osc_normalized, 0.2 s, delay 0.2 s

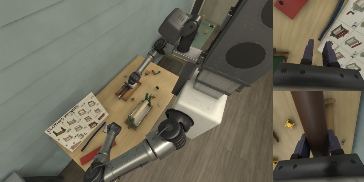R 505 -134 158, 31 13 -94, 95 -9 30, 43. L 414 300 160, 41 8 -91, 89 18 42, 24. Base. Camera 120 449 1203, 24 -48 -85, -86 -51 4

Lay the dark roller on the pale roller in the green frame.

[-0.221, 0.133, 0.136, 0.000, 0.000, 0.000, 0.28, 0.000, 0.000, 0.000, 0.000, 0.000, 0.000, 0.48, 0.000, 0.000, 0.000]
